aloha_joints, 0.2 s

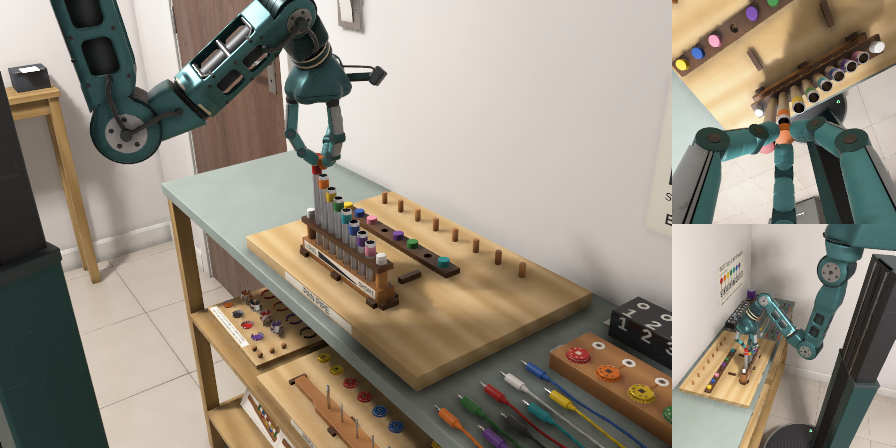R joints 35 0 128 29 -97 143, 364 -135 218, 0 -1 -100, -97 -23 0, 11, tips 0 -14 151, 13 8 152, -11 6 151. Torso joints 845. Base. Camera -360 -800 573, 67 60 -44, 65 -76 -5
[0.609, -0.007, 2.229, 0.498, -1.692, 2.500, 0.08, 0.000, -0.014, 0.151, 0.013, 0.008, 0.152, -0.011, 0.006, 0.151, 0.845, 0.000, 0.000, 0.000]

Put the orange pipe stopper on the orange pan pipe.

[0.605, -0.026, 2.207, 0.494, -1.653, 2.483, 0.25, 0.000, 0.019, 0.127, -0.027, -0.016, 0.112, 0.027, -0.016, 0.113, 0.845, 0.000, 0.000, 0.000]
